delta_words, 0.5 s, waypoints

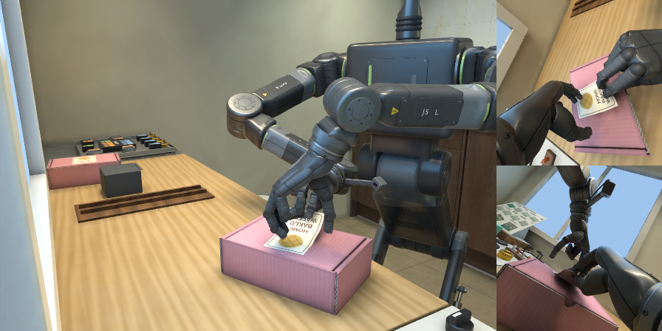R 101 275 706, -45 54 -71, -30 -84 -45, 0, tips 15 42 123, 26 51 124, 6 51 124, -10 43 56, -21 42 51. L 90 270 630, 16 99 -5, 94 -17 -29, 62, tips 15 -8 124, 24 -86 126, 6 -85 125, -10 -40 66, -21 -39 60. Base. Camera 1223, -1 24 97, 100 3 0

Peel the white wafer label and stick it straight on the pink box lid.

R down 6 near 1 tipaway 1 cw 1 tipright 1 open 1t500499500i501500500m500500500r500499500l500500500 L left 1 down 25 away 2 tipaway 0 open 1t500500500i500500500m500499500r500500500l500500500 B500500500
